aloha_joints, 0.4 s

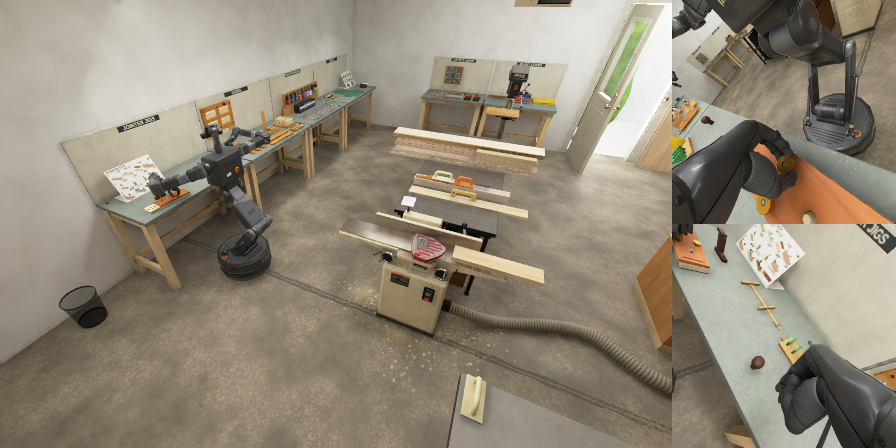R joints 80 104 -70 117 107 -62 -16, 337 -430 1067, 0 0 -100, 88 47 0, 0, tips 21 44 80, 17 48 125, 6 44 75, -10 40 67, -22 38 60. L joints 74 55 -84 90 118 -84 -97, 396 247 905, 0 -1 -100, 60 80 -1, 18, tips 17 -30 124, 25 -62 125, 6 -65 125, -10 -41 57, -22 -41 52. Torso joints 323. Base. Camera -1912 1685 2289, 36 -72 -59, -90 -44 -1
[1.294, 0.957, -1.466, 1.564, 2.057, -1.470, -1.687, 0.19, 0.017, -0.030, 0.124, 0.025, -0.062, 0.125, 0.006, -0.065, 0.125, -0.010, -0.041, 0.057, -0.022, -0.041, 0.052, 1.401, 1.817, -1.218, 2.041, 1.864, -1.075, -0.287, 0.00, 0.021, 0.044, 0.080, 0.017, 0.048, 0.125, 0.006, 0.044, 0.075, -0.010, 0.040, 0.067, -0.022, 0.038, 0.060, 0.323, 0.000, 0.000, 0.000]

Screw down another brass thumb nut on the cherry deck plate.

[1.400, 0.745, -1.592, 1.464, 1.941, -1.825, -2.256, 0.19, 0.017, -0.029, 0.124, 0.025, -0.063, 0.125, 0.006, -0.066, 0.125, -0.010, -0.042, 0.057, -0.021, -0.040, 0.052, 1.403, 1.818, -1.215, 2.041, 1.867, -1.079, -0.287, 0.00, 0.021, 0.044, 0.080, 0.018, 0.049, 0.125, 0.006, 0.044, 0.075, -0.010, 0.040, 0.067, -0.022, 0.038, 0.060, 0.322, 0.000, 0.000, 0.000]
